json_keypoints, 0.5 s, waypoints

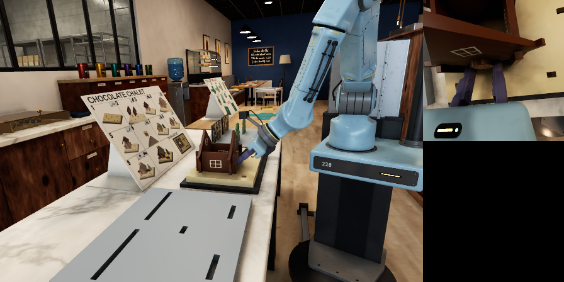R 450 -230 882, 26 -71 -66, -93 -36 1, 29. Base. Camera 1069 142 1132, -76 -59 -27, -61 79 -5
{"arm": {"points": [418.2, -145.1, 960.5, 472.4, -221.5, 881.6, 427.0, -238.7, 882.1]}, "base": [0.0, 0.0, 0.000]}

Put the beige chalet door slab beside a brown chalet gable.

{"arm": {"points": [418.0, -145.3, 958.3, 476.9, -219.8, 879.3, 422.1, -240.6, 879.8]}, "base": [0.1, 0.0, 0.000]}
